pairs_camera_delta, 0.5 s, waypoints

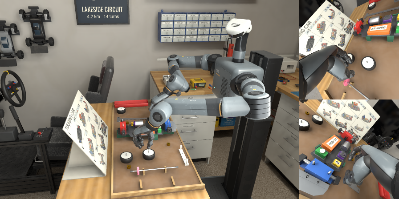R 50 84 1345, -1 91 41, -99 5 -13, 17, tips 17 23 108, 26 70 109, 6 44 75, -13 40 67. L -22 214 1033, 7 92 38, 87 13 -48, 22, tips 17 -28 123, 25 -66 125, 6 -66 124, -13 -40 67. Base. Camera 737, 1 -91 -41

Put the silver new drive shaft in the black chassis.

R: position x=+0 y=+0 z=+0 rotation rx=+0.1 ry=-0.1 rz=-0.1 grip=+1 thumb thumb_x=+0 thumb_y=+0 thumb_z=+0 index index_x=+0 index_y=+0 index_z=+0 middle middle_x=+0 middle_y=+0 middle_z=+0 ring ring_x=+0 ring_y=+0 ring_z=+0 | L: position x=-32 y=+63 z=-49 rotation rx=-0.3 ry=-32.9 rz=-15.6 thumb thumb_x=+0 thumb_y=+0 thumb_z=+0 index index_x=+0 index_y=+0 index_z=+0 middle middle_x=+0 middle_y=+0 middle_z=+0 ring ring_x=+0 ring_y=+0 ring_z=-1 | base forward=+0 left=+0 turn_left=+0.0
